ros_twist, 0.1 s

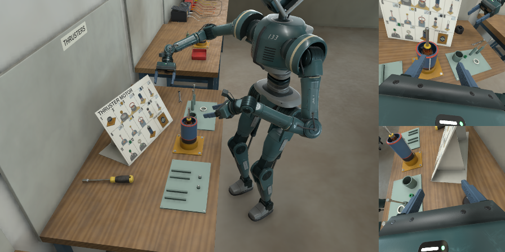R 505 -364 176, 46 64 -61, 81 -58 0, 92. L 445 77 215, 44 -75 -50, -87 -50 -1, 75. Base. Camera 1050 1055 990, -36 -71 -60, -89 45 0

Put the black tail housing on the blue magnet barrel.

right_twist: {linear: {x: 0.056, y: -0.199, z: -0.115}, angular: {x: -0.02, y: 0.00, z: -0.36}}
right_gripper: {position: 0.101}
left_twist: {linear: {x: 0.000, y: 0.000, z: 0.000}, angular: {x: 0.00, y: 0.00, z: 0.00}}
left_gripper: {position: 0.075}
cmd_vel: {linear: {x: 0.000, y: 0.000}, angular: {z: 0.00}}
